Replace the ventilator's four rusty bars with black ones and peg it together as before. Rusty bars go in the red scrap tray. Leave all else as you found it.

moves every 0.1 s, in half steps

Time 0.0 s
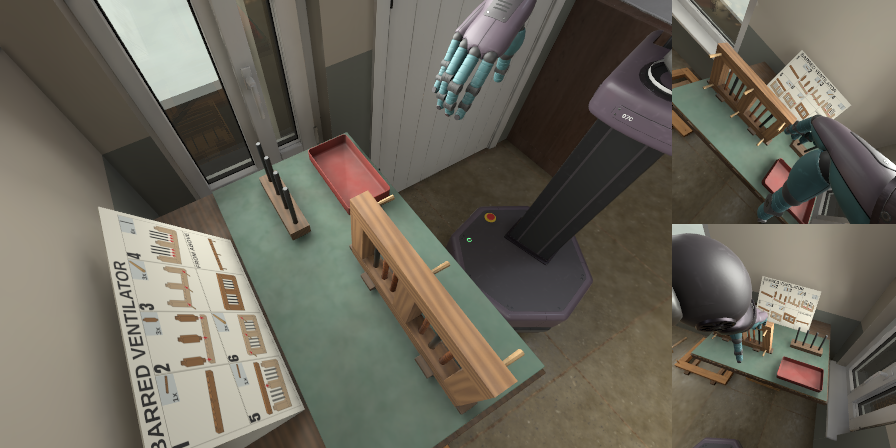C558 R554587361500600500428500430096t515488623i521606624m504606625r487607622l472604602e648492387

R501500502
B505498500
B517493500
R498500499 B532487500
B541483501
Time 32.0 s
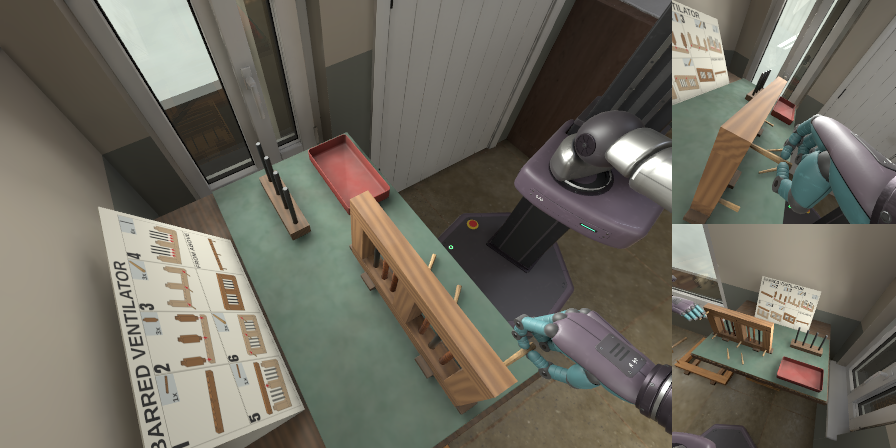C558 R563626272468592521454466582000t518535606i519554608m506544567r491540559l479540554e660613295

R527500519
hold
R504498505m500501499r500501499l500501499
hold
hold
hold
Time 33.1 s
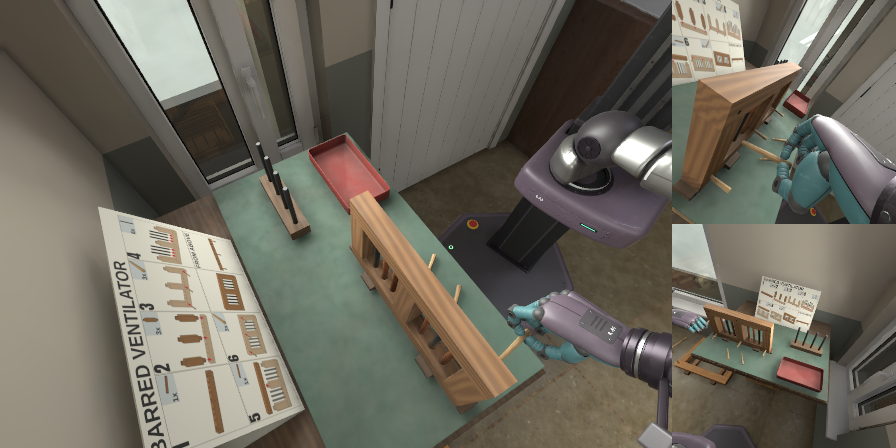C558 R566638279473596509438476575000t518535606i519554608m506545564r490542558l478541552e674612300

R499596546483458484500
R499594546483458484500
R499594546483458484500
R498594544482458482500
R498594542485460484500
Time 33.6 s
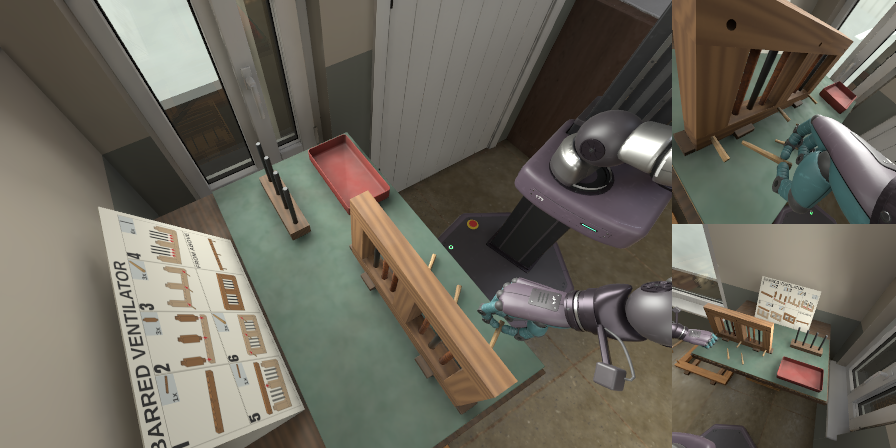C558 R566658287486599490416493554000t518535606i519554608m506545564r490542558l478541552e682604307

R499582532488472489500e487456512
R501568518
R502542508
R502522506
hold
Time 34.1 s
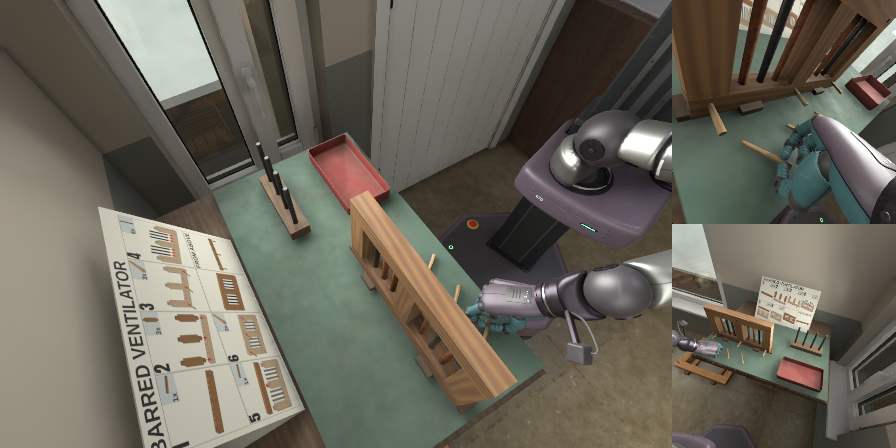C558 R566671291493598484410500543000t518535606i519554608m506545564r490542558l478541552e680600308

hold
hold
Rt500502499i500497498r500501500
Rt500501500i500499500r500501500
Rt500499500i500501500r500499500
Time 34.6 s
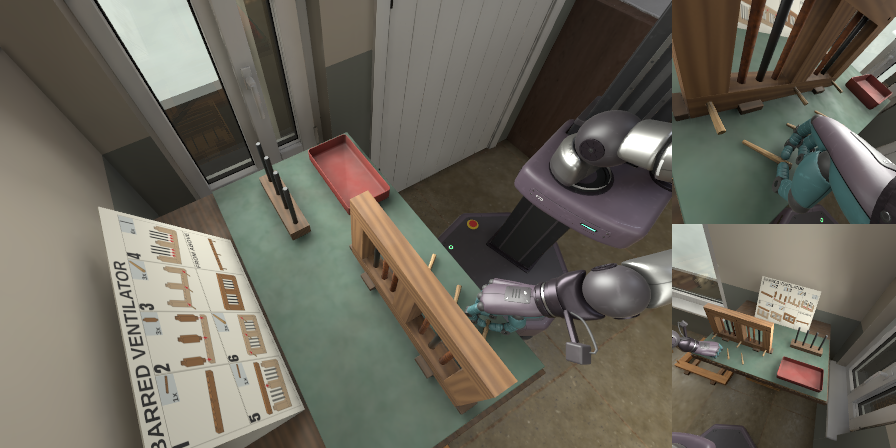C558 R566671291493598484410500543000t517535606i519554608m506545564r490542558l478541552e680600308

Rt500497500i500503500r500499500
Rt500494500i500506500
Rt500493502i499510500m500499505r500500503l500499503
Rt500498500m500499507r500500504l500499504
Rm500499507r500499503l500499503
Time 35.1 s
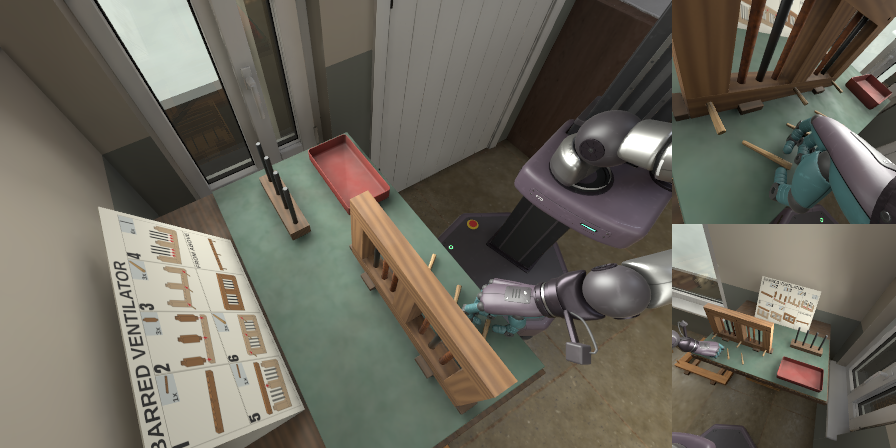C558 R566671291493598484410500543011t517528607i518564608m506543569r490541561l478540555e680600308

R501490502i499501500m500500505r500500502
R501452502m500500503r500500502l500500502
R501414502m500500502r500500502
R499420502r500500502
R499452502m500500501r500500502l501500502
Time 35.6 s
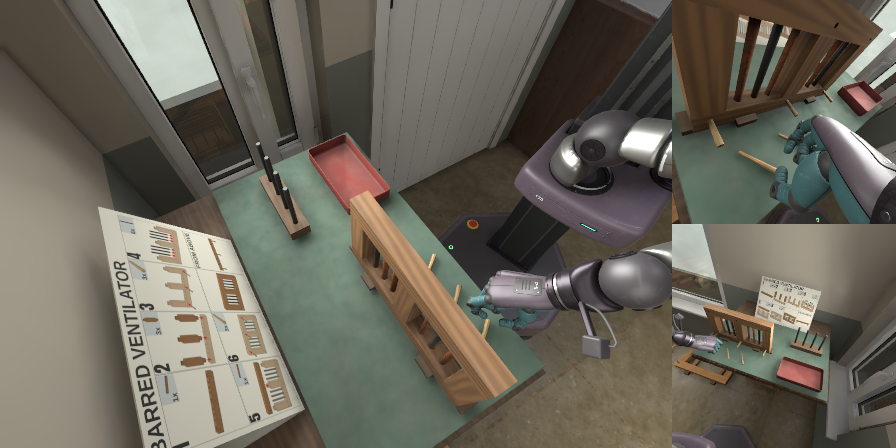C558 R566660291492598484410500543010t518529606i518565608m506543574r490541564l478540557e681595311

Rr500500502
hold
Rr500499501l500499501
hold
Rr500500501
R499496504501498498500e499504498
R497490505503494495500e497502497
R494480508504490493500e490498495
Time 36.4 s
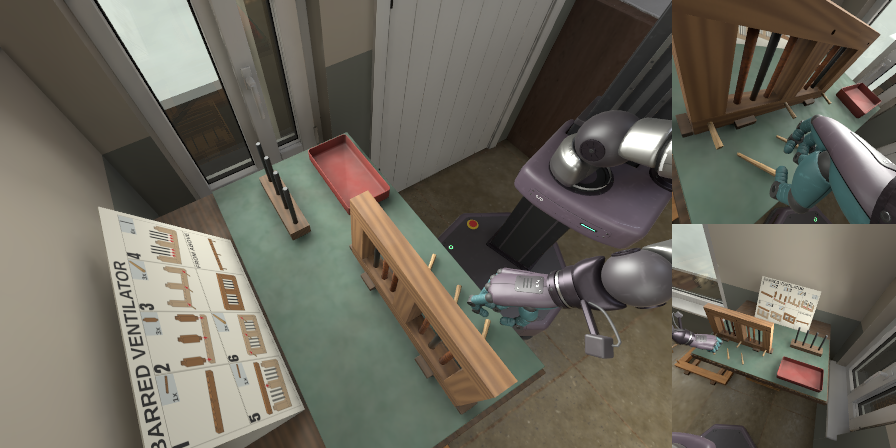C558 R566659291494599485409501542009t518530606i518565608m506543574r490540566l478539560e681595311

R492472509503484491500e484492494
R491464511504480486500e479488494
R489456512504474484500e475486493
R486446515504466484500e469484493
R484436515504460484500e466482491
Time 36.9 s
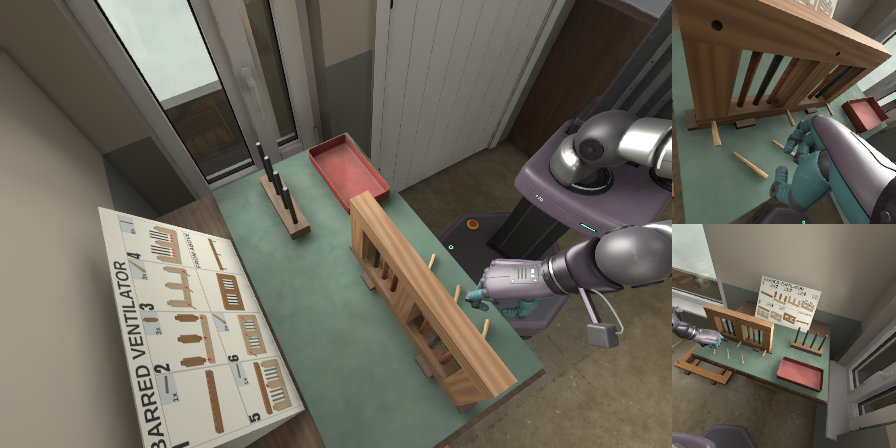C558 R565651293505599488404508528009t518530606i518565608m506543574r490540566l478539560e676593310

R484428517502454487500e462478492
R485420519501448489500e460478493
R483416522500442492500e458478493
R482410524499440496500e457478494
R483408526499438502500e458476498
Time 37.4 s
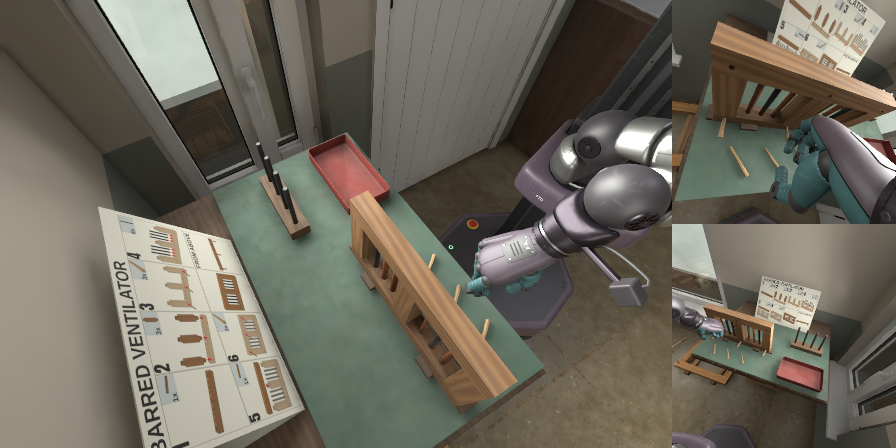C558 R562635296516598493402516491009t518530606i518565608m506543574r490540566l478539560e668588308

R483408528498438507500e460478499
R484412530497438511500e460478499
R484416532498442515500e462482499
R486422531499446517500e467482501
R490430528499454519500e471484502
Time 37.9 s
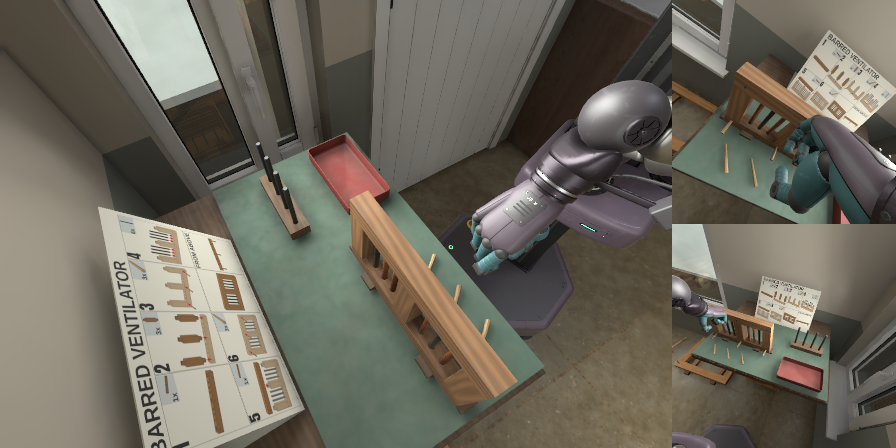C558 R558617302510600499413508451009t518530606i518565608m506543574r490540566l478539560e660584308

R493442525499460517500e478488502
R494454521500470515500e482490501
R494468516499478511500e485494500
R497480511500488506500
hold
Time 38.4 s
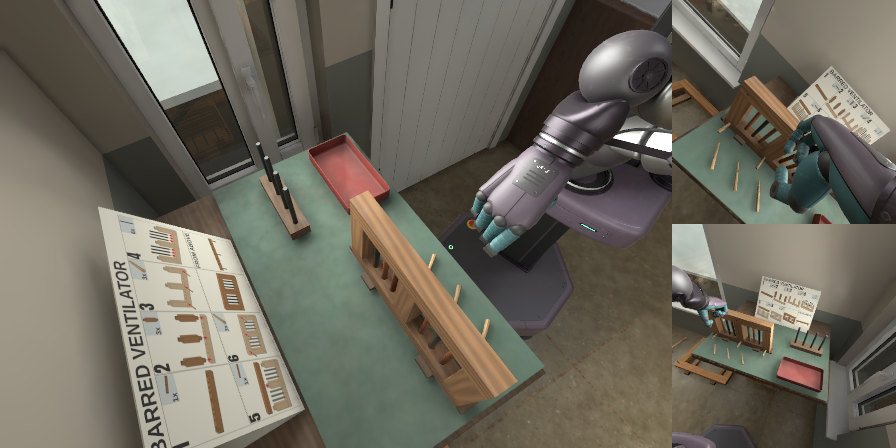C558 R556608306500600500426500433009t518530606i518565608m506543574r490540566l478539560e656582308

hold
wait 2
Rt500499501i500501501m500500501
Rt501494508i499508510m500501508r500499503l501500501
Rt501483516i499522516m498512532r499500521l502496510
Rt499469516i501531514m498541547r497523548l500507535
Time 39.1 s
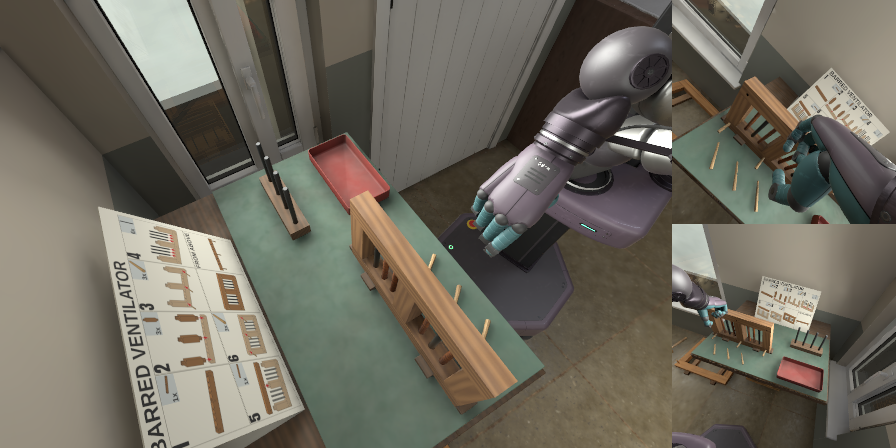C558 R556607306500600500426500433021t518523615i516574619m506544586r490539572l479538562e656582308

Rt498466509i504531506m498554540r497553551l495538547
Rt499476502m500546519r498565532l492562533
Rt498489499i503507499m500527503r500541508l494553510
Rt498496499i501502500m500513500r500520498l498528495
Rr500507498l500512495
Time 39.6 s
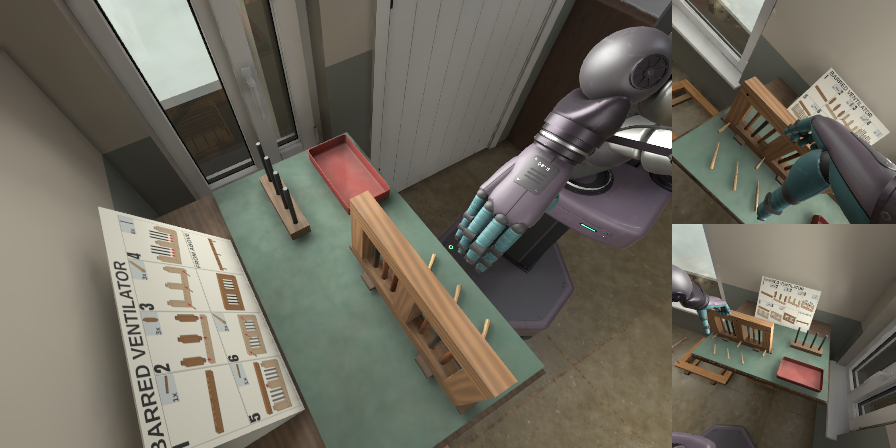C558 R556608306500600500426500433096t516489623i521605624m504603626r487602622l472597606e656582308

R496500501t499504501i500496501m500496500r500498499l500499501
R468502491t500513501i500484501m500489499r500488500l499488504
R433504478t500513501m500489500r500488500l499489504
R403506468t500512500i500489500m500488500r500488500l500493502e414492490
R391506463t500511500i500490500m500488500r500488500l500499499e401498490
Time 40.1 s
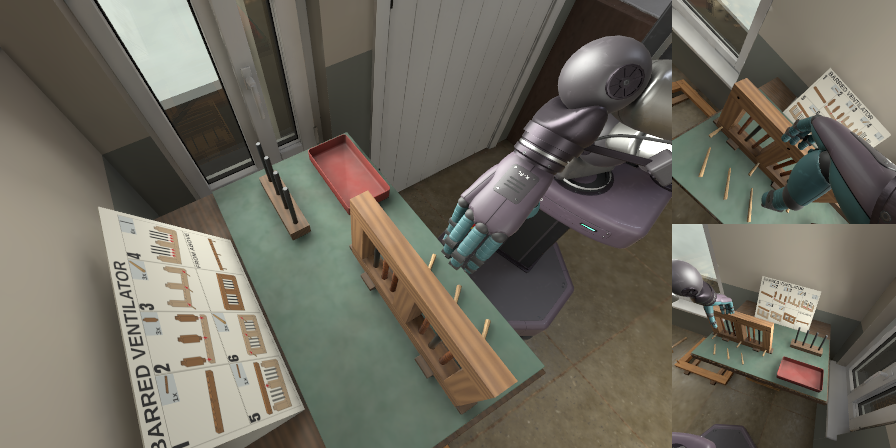C558 R548608303500600500426500433074t515502624i521590625m504593625r487592622l473584610e649581308

R387506462t500505500i500495500m500489500r500495500l499501499e397504491
R389506462t500505500i500495500m500495500r500495500l499503498e396508495
R417504472t500504500m500497500l499504498e422508498
R452502485t500501500m500499500l499502498
Rt501510500i500494500m500496500l499502498
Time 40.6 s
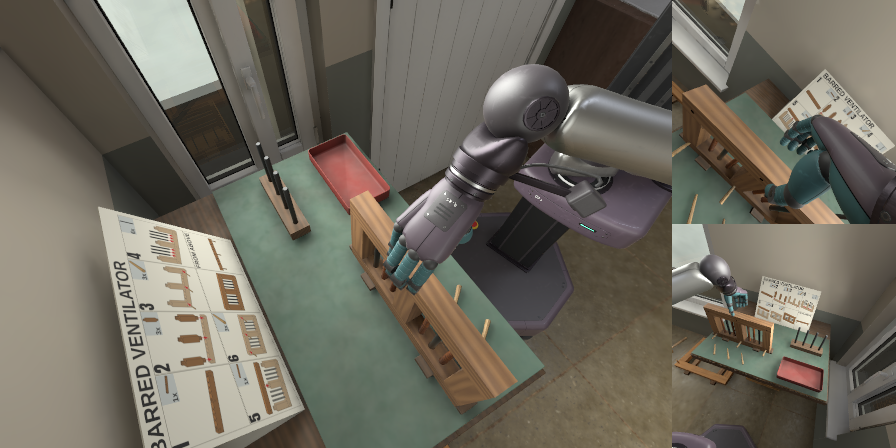C558 R528610295500600500426500433057t515510625i521583625m504583625r487583622l473584611e630582307

Rt500503500i500498500m500499500
Rt500501500i500501500
Rt500497500
R501508502m500501500
R501528504
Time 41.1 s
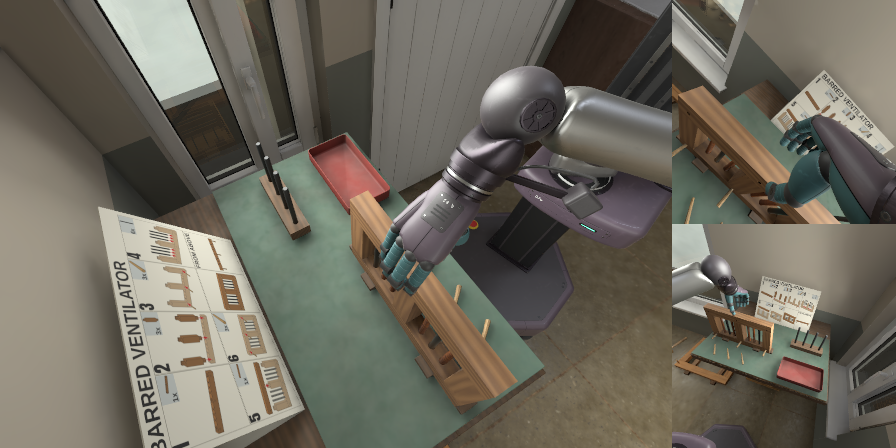C558 R528610295500600500426499433054t515513625i521582625m504582625r487583622l472584609e630582307

R501548504t500499500
R499562504e506522484
R499558502e504522484
R499538502e503516489
Re502510493
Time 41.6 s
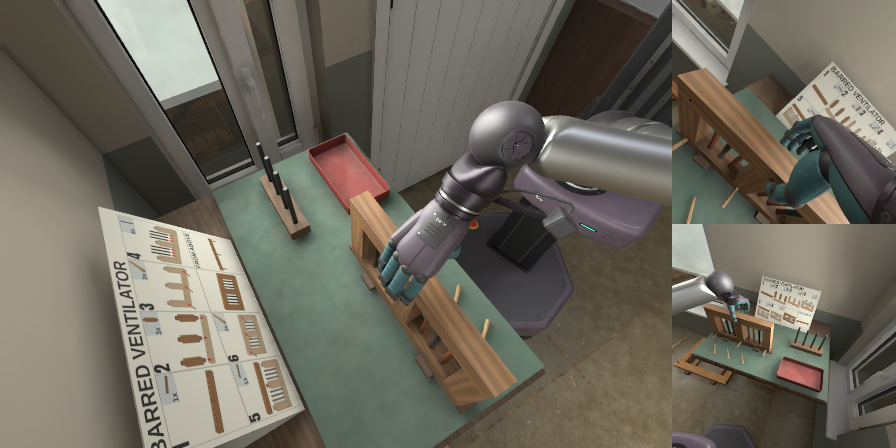C558 R527620295500600500426500433055t515512625i521582625m504582625r487583622l472584609e631585304

R501504504
hold
hold
Rt500503500i500497500m500496500r500496500l500496500
Rt500505500i500495500m500495500r500495500l500494500
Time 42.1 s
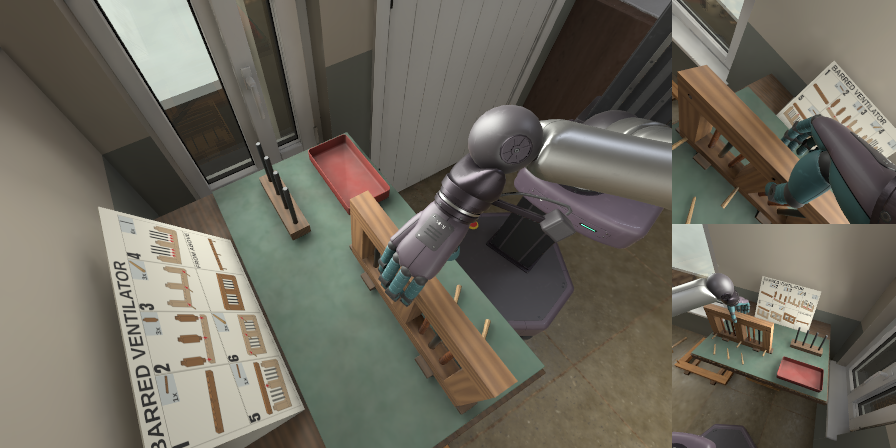C558 R528621295500600500426499433053t515513625i521581625m504580625r487581622l472582609e631586304

Rm500495500r500495500l500494500
Rt500504500i500495500m500495500r500495500l500494500
Rt500504500i500495500m500495500r500495500l500494500
Rt500504500i500495500m500495500r500495500l500494500
Rt500504500i500495500m500495500r500495500l500494500
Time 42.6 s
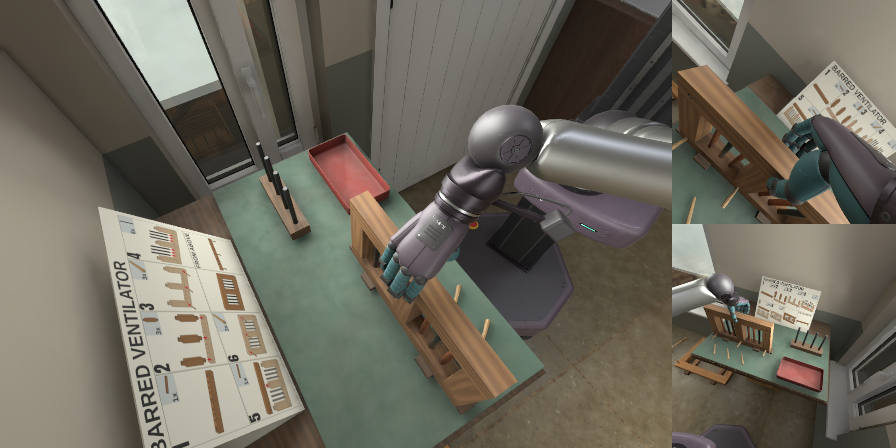C558 R528621295500600500426500433039t515519625i521573626m504572625r488573622l472572609e631586304

Rt500505500i500495500m500495500r500495500l500495500
Rt499500500i500499500m500495500r500495500l500495500
Rm500495500r500495500l500495500
Rt500507498i500496499m500499499r500495500l500498500
Rt501522495i500489497m500497498
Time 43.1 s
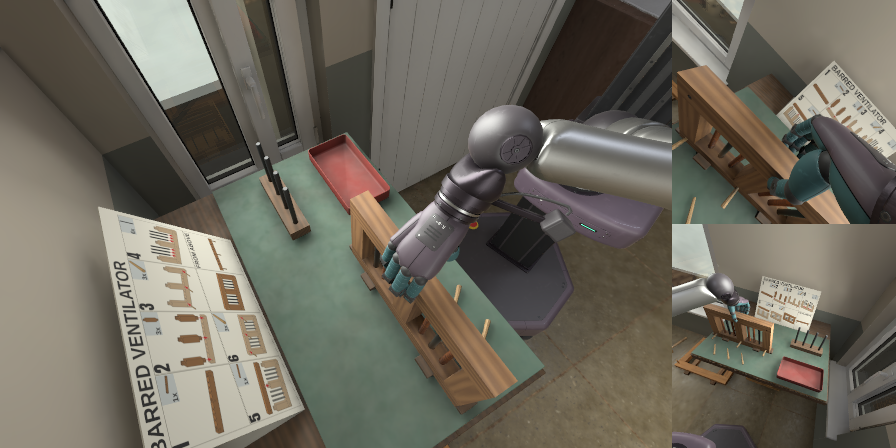C558 R528621295500600500426500433035t515520624i521572626m504569626r488565622l472566609e631586304

Rt503534490i500482496m500493497
Rt503537487i500480494m500490496r500495498
Ri500479494
Rl501499500
Rm501490497
hold
hold
Rt504535488
Rt504535487
Rt503535487
hold
Rt502535487
Rt501535487
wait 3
R501494502
R501490502
R501486502
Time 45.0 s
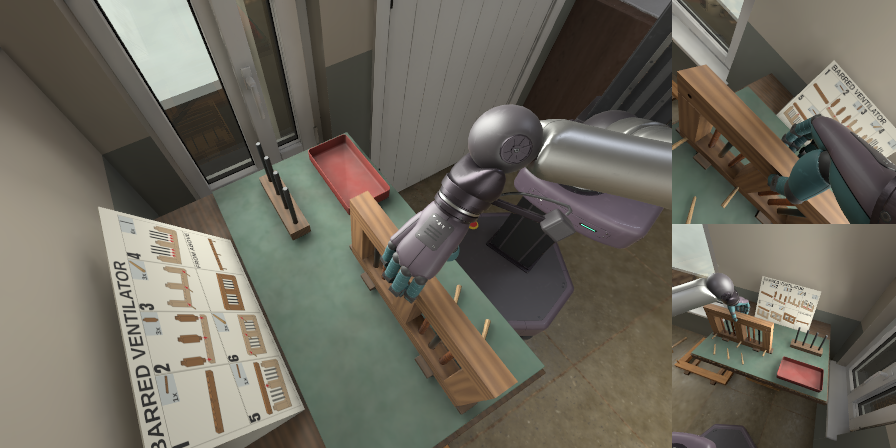C558 R528621295500600500426500433032t516523624i521572625m505568625r487565621l473565609e631585304

R499482502
hold
hold
hold
hold
R501490504
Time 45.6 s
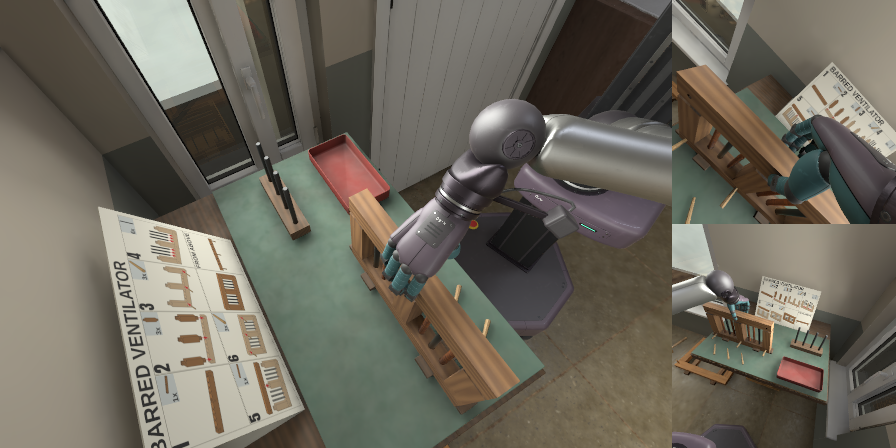C558 R527619295500600500426500433032t516523624i521572625m505569625r487565621l473565609e631585304

R501482504
R501476504
R501474502
R499474502
R499474502
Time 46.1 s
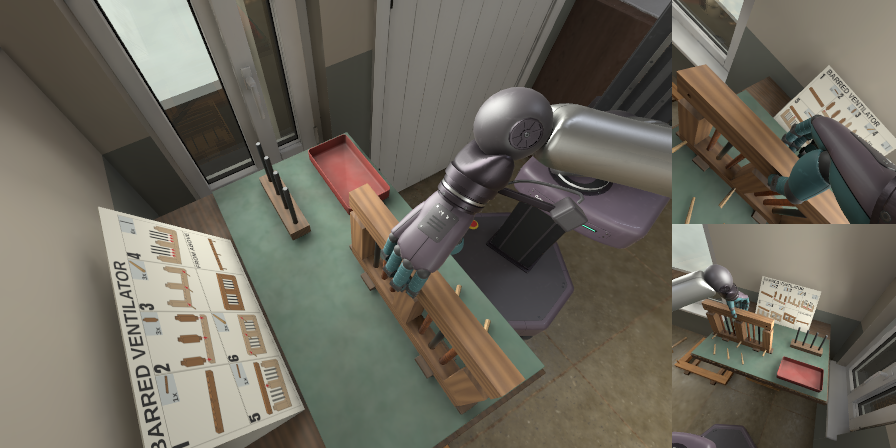C558 R527615295500600500426500433032t516523624i521572625m505569625r487565621l473565609e631583305

R501474504
R501476504
hold
hold
hold
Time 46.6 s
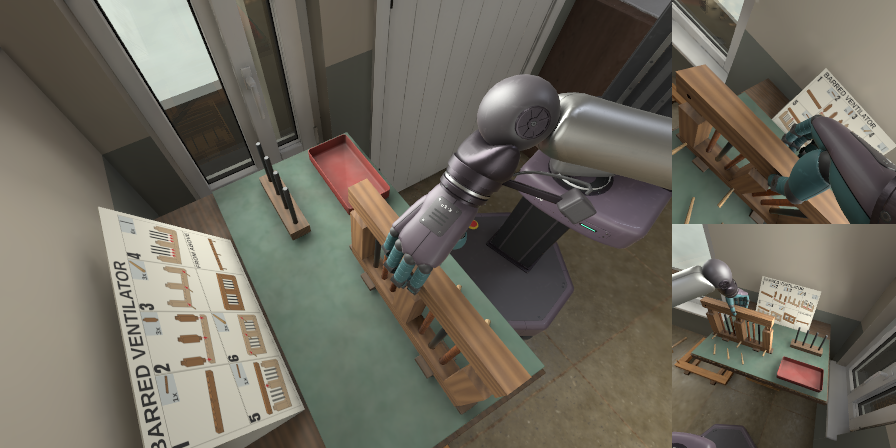C558 R528612295500600500426500433032t516523624i521572625m505569625r487565621l473565609e630582306

hold
R455494503e452508501
R411494503e409512508
R376494503e374518518
R367496502e367520529
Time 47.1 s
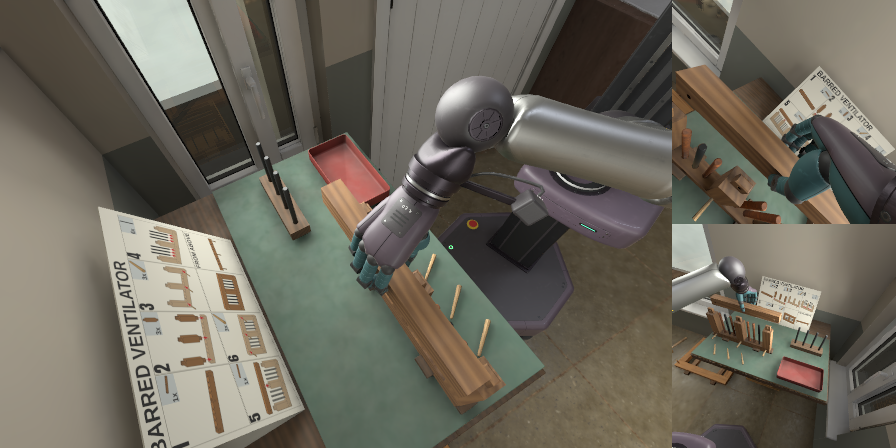C558 R513611295500600500426500433032t516523624i521571625m505569625r487565621l473565609e619583307

R367504502e367526537
R371520501498502501500e372534540
R385550498e391544532
R403578497e414552521
R429602494e443556504
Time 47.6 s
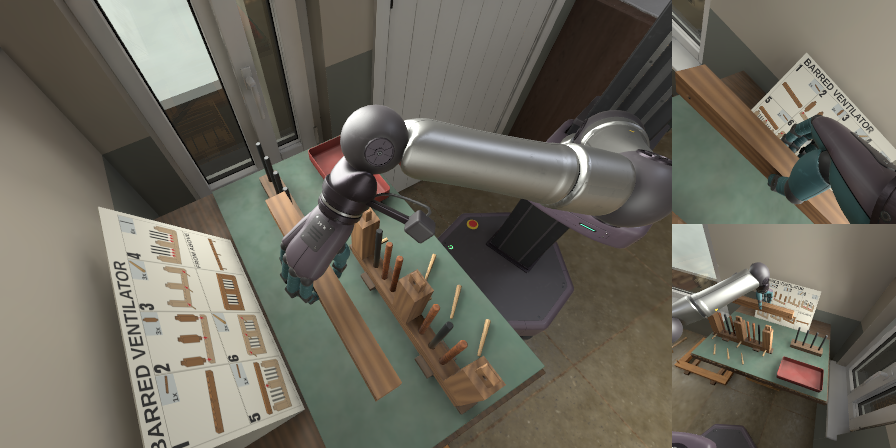C558 R489620294500600500425500433032t516523624i521571625m505569625r487565621l473565609e594591314

R452618493e466558491
R468626491501500502500e482558482
R474630491e486558481
R477630492e486562481
R479626494e485562486
